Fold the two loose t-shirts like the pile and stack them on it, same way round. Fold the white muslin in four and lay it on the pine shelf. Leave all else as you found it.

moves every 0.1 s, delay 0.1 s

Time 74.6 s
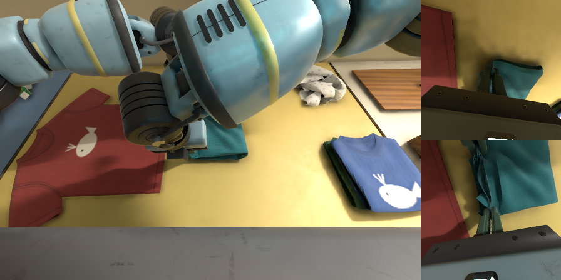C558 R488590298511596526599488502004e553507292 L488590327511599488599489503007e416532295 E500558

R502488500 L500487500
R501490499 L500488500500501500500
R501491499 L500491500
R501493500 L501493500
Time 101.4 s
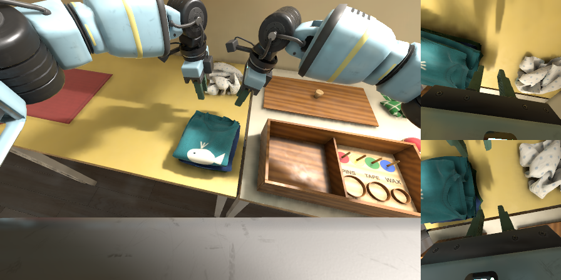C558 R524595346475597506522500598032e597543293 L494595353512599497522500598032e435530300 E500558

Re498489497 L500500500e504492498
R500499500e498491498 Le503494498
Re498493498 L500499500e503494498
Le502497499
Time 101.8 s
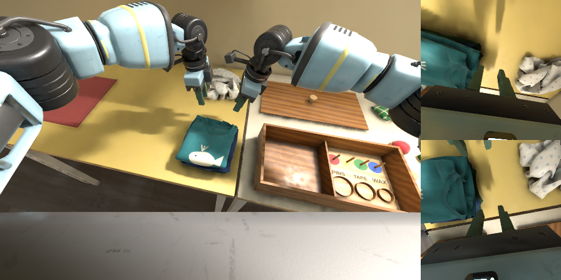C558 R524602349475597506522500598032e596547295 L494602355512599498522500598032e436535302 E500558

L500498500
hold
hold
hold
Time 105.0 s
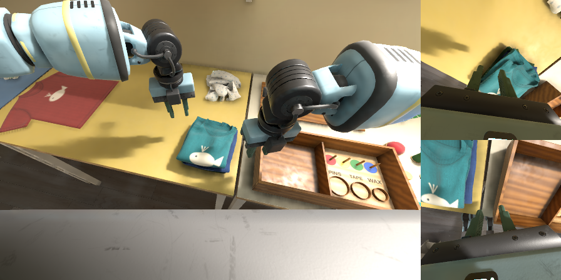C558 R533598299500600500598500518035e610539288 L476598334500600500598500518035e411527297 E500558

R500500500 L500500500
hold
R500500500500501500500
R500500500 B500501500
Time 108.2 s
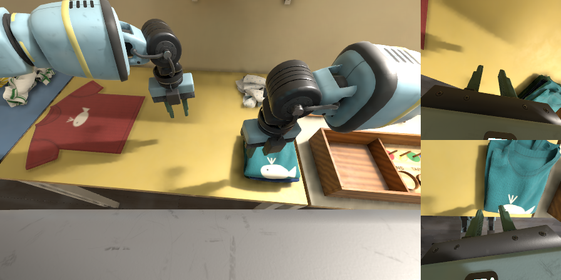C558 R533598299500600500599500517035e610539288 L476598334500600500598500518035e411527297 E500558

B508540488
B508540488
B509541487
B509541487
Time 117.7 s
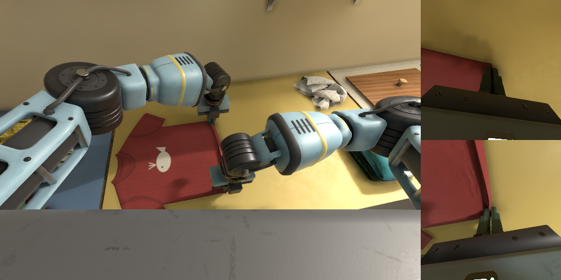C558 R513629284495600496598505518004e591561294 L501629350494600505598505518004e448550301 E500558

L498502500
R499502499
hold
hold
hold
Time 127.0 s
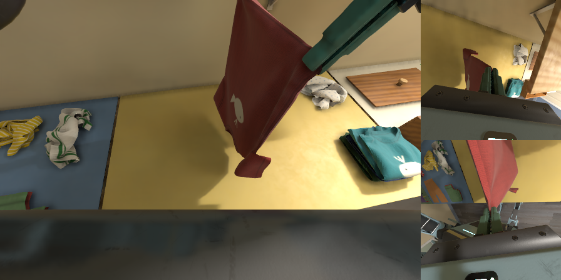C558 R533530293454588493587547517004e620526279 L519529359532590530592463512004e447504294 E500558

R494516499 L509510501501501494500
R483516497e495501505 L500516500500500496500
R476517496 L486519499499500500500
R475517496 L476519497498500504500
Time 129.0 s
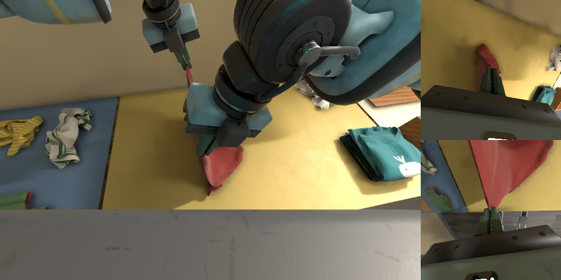C558 R496568284466594495592535517004e590533297 L484568351518596521596478515004e412518295 E500558

R496504499 L495505498
R499502499
hold
hold
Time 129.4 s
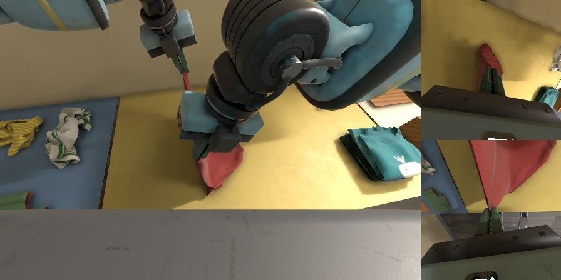C558 R495569284466594495592534517004e589533298 L483569350518596520596479516004e410518295 E500558

hold
hold
hold
hold
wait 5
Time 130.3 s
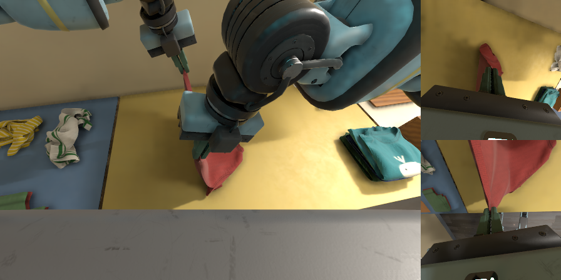C558 R495569284466594495592534517004e589533298 L483569350518596520596479516004e411518295 E500558

B500503500
B499506500
B499508500
L499500500 B499508500
B499508500
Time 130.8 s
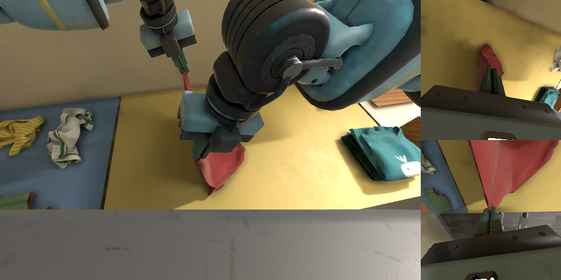C558 R495569284466594495592534517004e589533298 L483569350518596520596479516004e410518295 E500558

B499506500
B499503500
hold
hold
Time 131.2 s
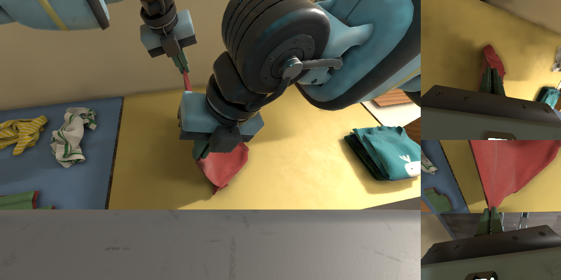C558 R495569284466594495592534517004e589533298 L483569350518596520596479516004e411518295 E500558

hold
hold
hold
hold
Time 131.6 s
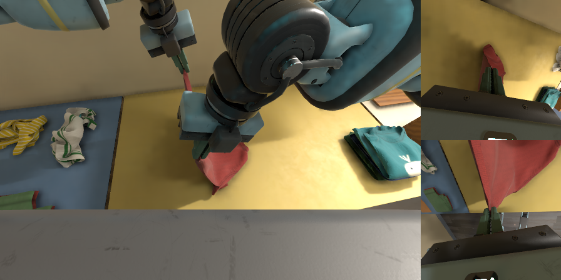C558 R495569284466594495592534517004e589533298 L483569350518596520596479516004e411518295 E500558

hold
hold
hold
hold
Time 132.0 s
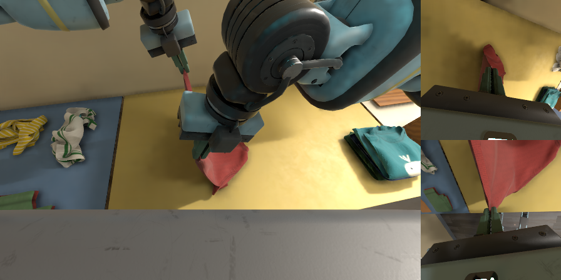C558 R495569284466594495592534517004e589533298 L483569350518596520596479516004e411518295 E500558

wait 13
R499500501 L499500501 B499499500
R497500502 L497500502 B498498500
R496500502 L496500502 B498496500
R495500503 L495500503 B497495500
R495500504 L495500504 B496494500
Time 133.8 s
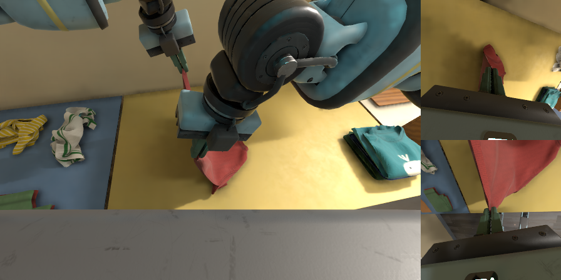C558 R494569284466594495592534517004e588533298 L482569351518596520596479515004e410518295 E500558

R494500505 L494500505 B495493500
R492500505 L492499505 B495492500
R491500506 L491500506 B494491500
R490500507 L490500507 B493490500
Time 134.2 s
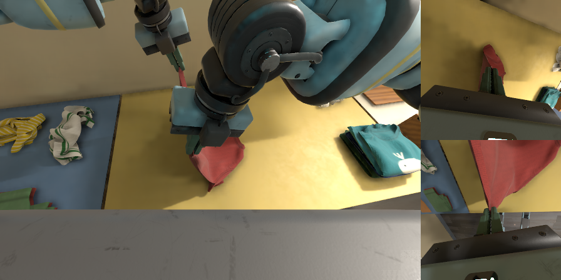C558 R491569287466594495592534517004e585533299 L479569353518596520596479515004e409519294 E500558

R490500508 L489500507 B492489500
R489499507 L489500507 B492489500
R488500508 L488500508 B492488500
R487500509 L487500509 B492487500
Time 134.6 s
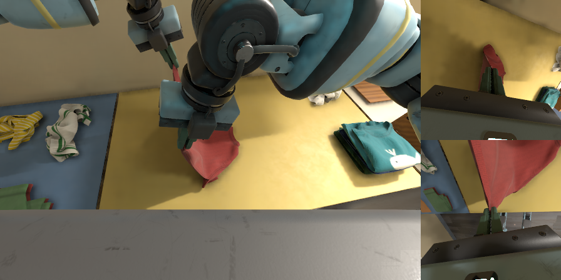C558 R486569290466594495592534517004e580533300 L474569356518596520596479515004e408520293 E500558

R487500509 L487500510 B491487500
R487500509 L487500509 B491487500
R487500509 L486500509 B491487500
R486500509 L486500509 B491486500
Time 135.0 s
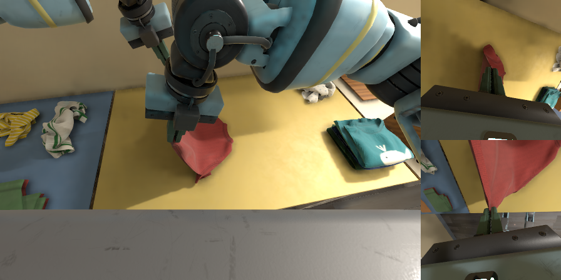C558 R480569294466594495592534517004e575533300 L468569360518596520596479515004e406521293 E500558

R486500510 L486500510 B490486500
R487500509 L487500510 B490486500
R487500509 L487500509 B491486500
R487500509 L486500509 B491487500
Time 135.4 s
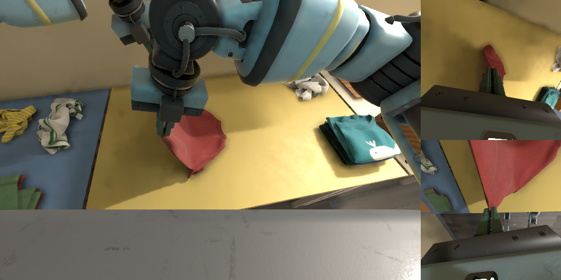C558 R475569298466594495592534517004e570533301 L463569364518596520596479516004e405522293 E500558

R487500510 L487501509 B491487500
R487500508 L488500508 B492488500
R489499507 L488499508 B492488500
R490500508 L489500508 B492489500
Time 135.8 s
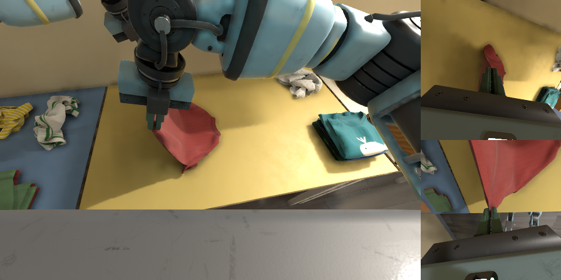C558 R469569302466594495592534517004e564533301 L457569368518596520596479516004e405523293 E500558

R490500507 L490501507 B493490500
R490500506 L491500506 B494491500
R491500506 L491500506 B494491500
R493500505 L493500506 B495492500
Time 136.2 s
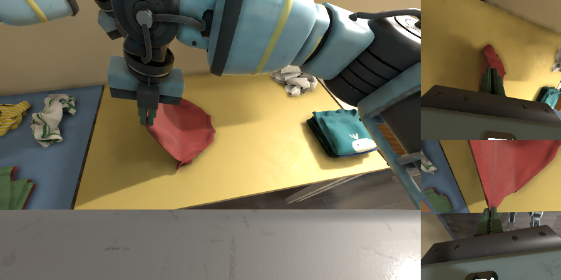C558 R465569304466594495592534517004e560533301 L453569371518596520596479516004e405524294 E500558

R494500504 L495499504 B496494500
R495500504 L495500503 B497495500
R495500503 L495501503 B497496500
R497500502 L496501502 B498497500
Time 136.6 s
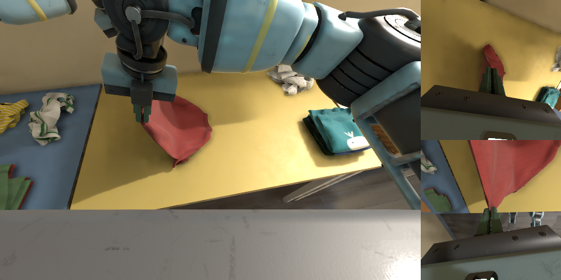C558 R462569306466594495592534517004e557533301 L450569373518596520596479515004e405524294 E500558

L499500501
R499500501 L499500501
hold
hold
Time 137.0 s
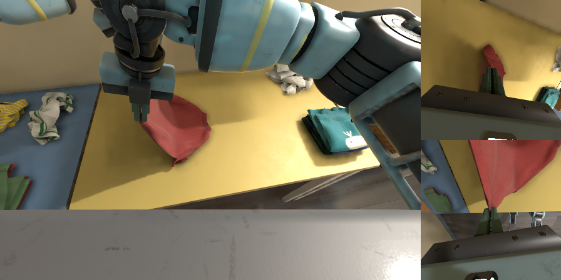C558 R461569307466594495592534517004e556533301 L449569373518596520596479515004e405524294 E500558

hold
hold
hold
hold
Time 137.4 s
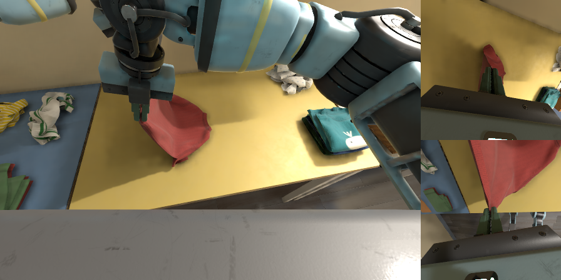C558 R461569307466594495592534517004e556533301 L449569373518596520596479515004e405524294 E500558

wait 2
R501499500 L501499500
R504496500 L504496500
R508491499500500499500 L508491499501500499500
R512487499500500498500 L512487499502500498500
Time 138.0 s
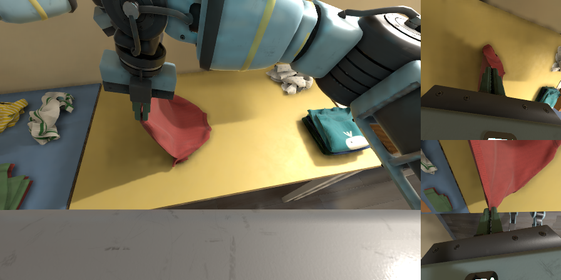C558 R462568307466594495592534517004e556533301 L450568373518596520596478515004e406524294 E500558

R514485498 L514485498503500498500
R517483498500500498500 L516483498503500498500
R519481498500500498500 L518481498503500498500
R520479498500500497500 L520479498503500498500
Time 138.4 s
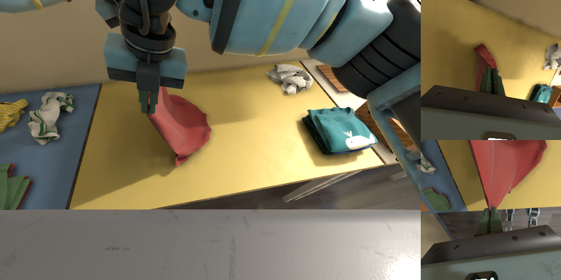C558 R470560306469595495593531517004e562528301 L458560372522595525596474514004e407520294 E500558

R522477498 L522478498503500497500
R523476497500500498500 L524477498503500496500
R525475497500500497500 L525476497504500496500
R527475497 L526474497504500495500
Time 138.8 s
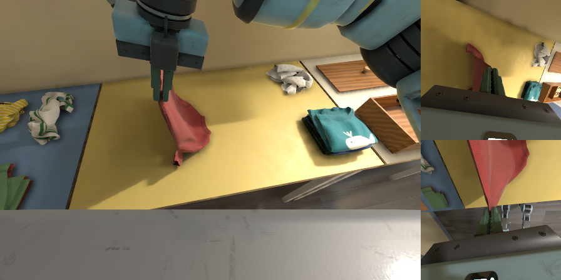C558 R479551305472596496594528517004e567523300 L466552372526592529594470513004e409518294 E500558

R528475496500499498500 L527475496504500494500
R529475496500500498500 L529475496504500494500
R529475495 L530474495504501493500
R530477495500500499500 L530476495504501492500
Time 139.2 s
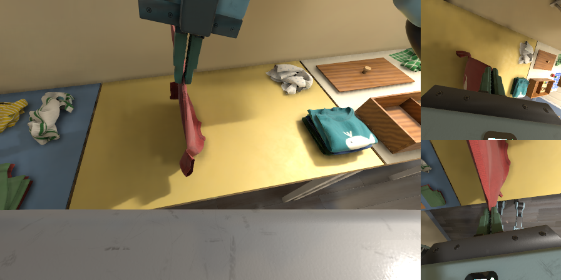C558 R491540303475597496595526517004e575518298 L479541370533588534592461511004e413514294 E500558

R530478495 L530478495504501491500
R530481496500500499500 L532480495504501491500
R532484497e526489489 L532483496504501491500
R532489497e529487486 L532489497504501492500
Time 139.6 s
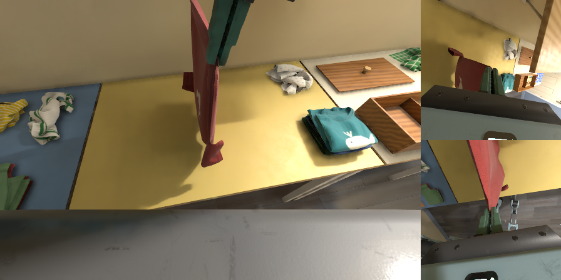C558 R504531301475597496595525517004e585514295 L492531368545581539586449507004e416511294 E500558

R531493497e528493487 L532493497503501492500
R529497498 L530496498503501493500
R527499499 L527499499503501494500
R524501499 L524501500502501494500e508501502
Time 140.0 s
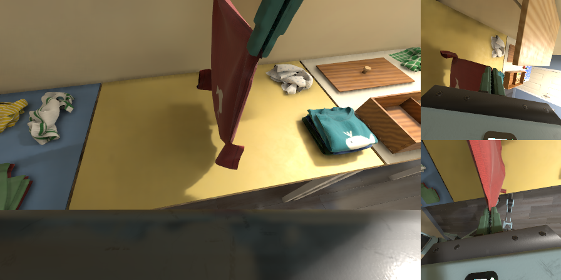C558 R519529300475597497595525517004e600512289 L507528367554573542579439503004e422512296 E500558

R522501499500500499500 L521502500502500495500
R519501499 L518501499502500496500
R515501499e513499492 L515501499501501496500
R508501500e509496493 L508500500
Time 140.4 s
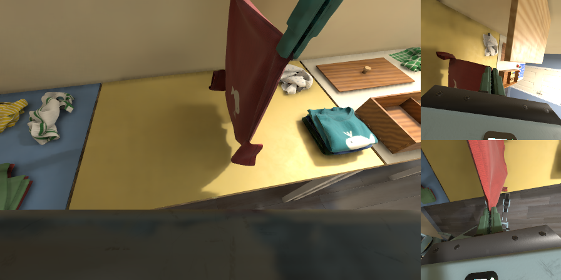C558 R527529300476597497596524517004e606513285 L515529366559568543575434501004e424513297 E500558

hold
L500500500
hold
hold
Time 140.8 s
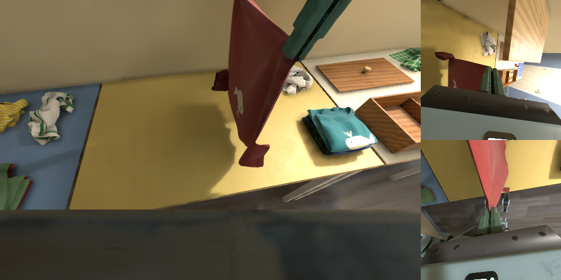C558 R528529300476597497596524517004e607513285 L516529367560567543575433501004e425513297 E500558

hold
hold
hold
hold
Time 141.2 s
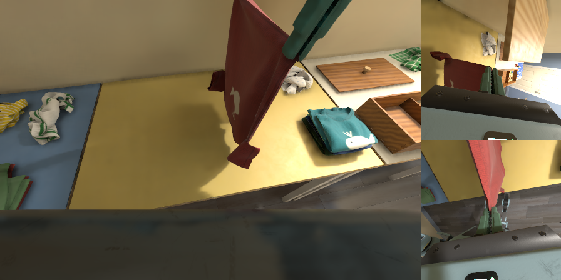C558 R528529300476597497596524517004e607513285 L516529367560568543575433500004e425513297 E500558

hold
hold
hold
hold
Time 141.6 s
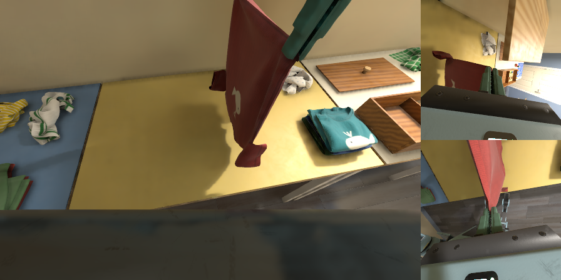C558 R528529300476597497596524517004e607513285 L516529367560568543575433500004e425513297 E500558

hold
hold
hold
hold
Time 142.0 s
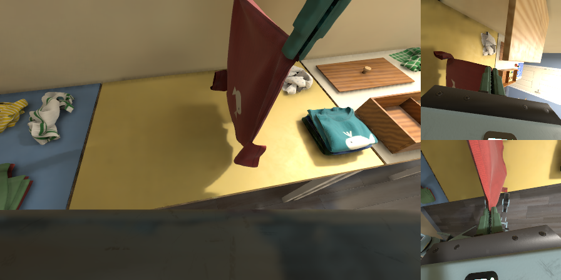C558 R528529300476597497596524517004e607513285 L516529367560568543575433500004e425513297 E500558

hold
hold
hold
hold
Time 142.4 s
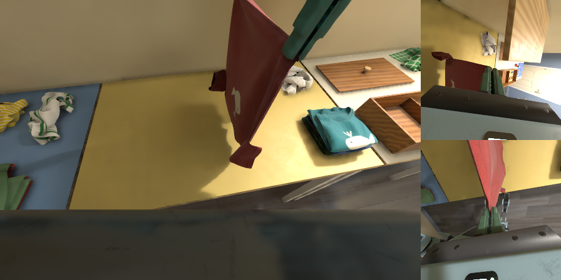C558 R528529300476597497596524517004e607513285 L516529367560568543575433500004e425513297 E500558

hold
hold
hold
hold
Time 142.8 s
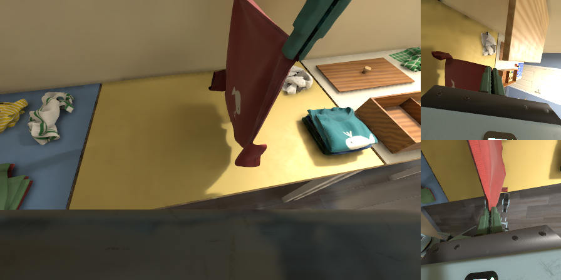C558 R528529300476597497596524517004e607513285 L516529367560568543575433500004e425513297 E500558

hold
hold
hold
hold
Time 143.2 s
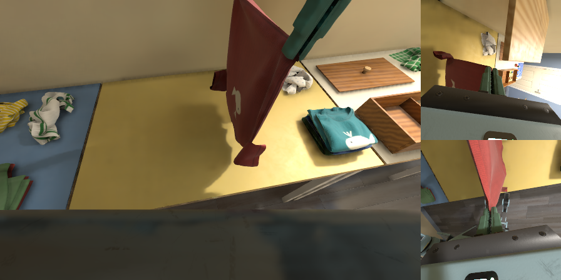C558 R528529300476597497596524517004e607513285 L516529367560568543575433501004e425513297 E500558

hold
hold
hold
hold
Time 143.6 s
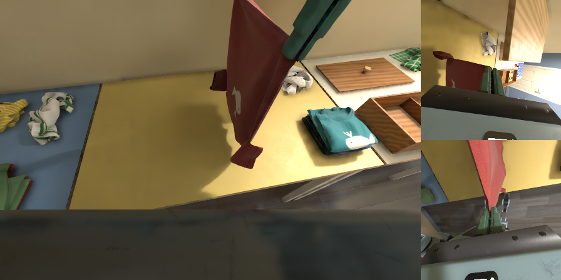C558 R528529300476597497596524517004e607513285 L516529367560568543575433500004e425513297 E500558

hold
hold
hold
hold
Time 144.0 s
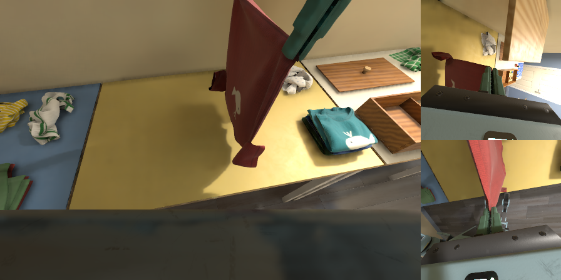C558 R528529300476597497596524517004e607513285 L516529367560568543575433500004e425513297 E500558

hold
hold
hold
hold
hold
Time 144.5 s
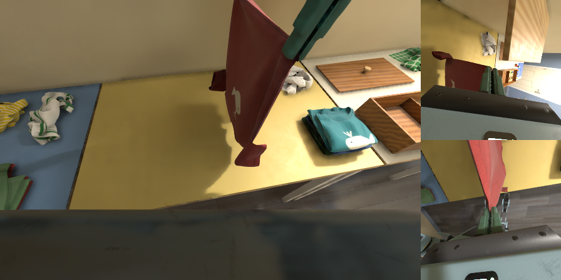C558 R528529300476597497596524517004e607513285 L516529367560568543575433500004e425513297 E500558

hold
hold
hold
hold
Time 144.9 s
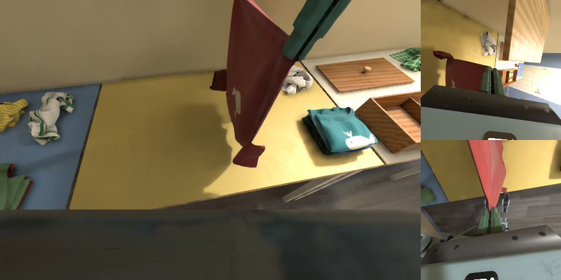C558 R528529300476597497596524517004e607513285 L516529367560568543575433500004e425513297 E500558

hold
hold
hold
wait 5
R498505500 L498505500500499502500
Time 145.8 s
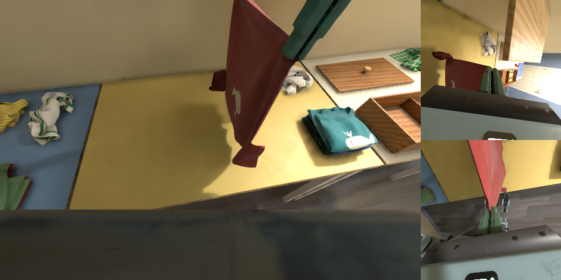C558 R528529300476597497596524517004e607513285 L516529367560568543575433500004e425513297 E500558

R496510499500500499500 L495510499500499504500
R493513499500500498500 L493513499499499505500
R490513499500500498500 L490514499498499505500
R487513499 L486514499498499506500
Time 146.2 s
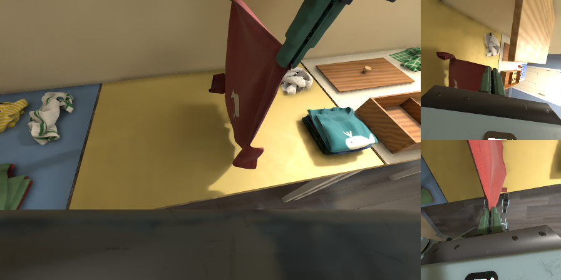C558 R525534300478597497596522517004e605514286 L513534366555571543578438502004e424513297 E500558

R483512499 L482513499498499507500
R479512499500500501500 L479511499497499507500
R476511498500500502500 L477511499497499508500
R475511499500500502500 L474511499497499508500
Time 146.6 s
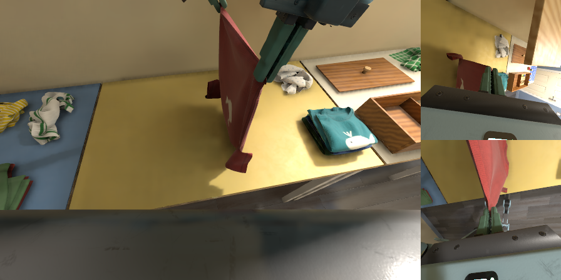C558 R519538299478598497596522517004e601515289 L507538366548577541583445505004e422513296 E500558

R473511499500500502500 L472512499497499508500
R471512499500500503500 L470513499497499508500
R470512499500500503500 L470512499497499507500
R470512499500500503500 L469512499497499507500
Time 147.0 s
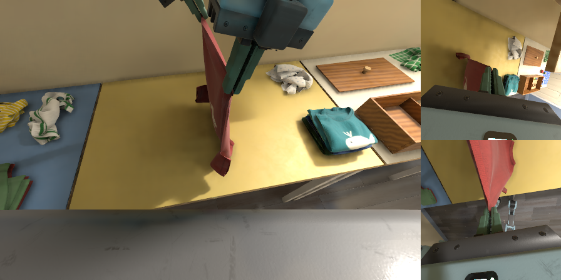C558 R506544299474597496595526517004e591517294 L493544365537585538590457509004e415513295 E500558

R469512499500500503500 L468513499497499507500
R468512499500500503500 L468513499498499507500
R468513499499500504500 L468513499498499506500
R468513499499500504500 L468513499497500506500
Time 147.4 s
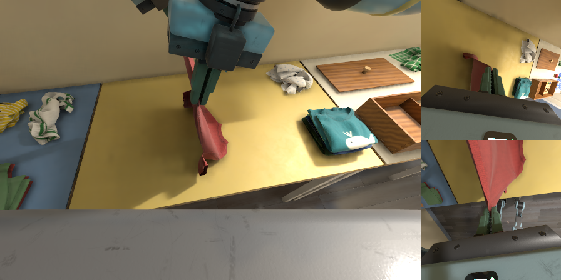C558 R492549298470595496594530517004e582520297 L479550365528589536593466512004e409515293 E500558

R469513499500500504500 L469513499497500505500
R470513499500500504500 L469513499498499505500
R470513499499500505500 L470513500498499505500
R471513500499500505500e482506503 L472512500498500504500e488503495
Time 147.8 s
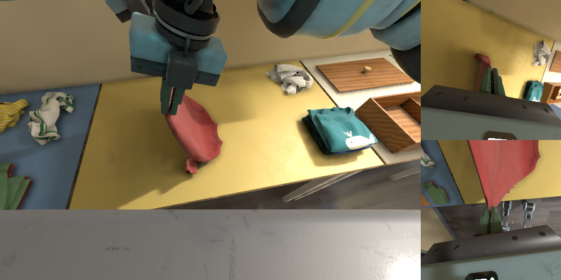C558 R478555298465593495592536517004e572523300 L466555364521592532596474514004e402517291 E500558

R473513500500500504500 L473513500498500503500e488503495
R475512500500500504500 L475512499498499503500e489503495
R476512499500500504500 L477512499498499502500e489505495
R479512499500500504500 L479512500498500502500e491504496
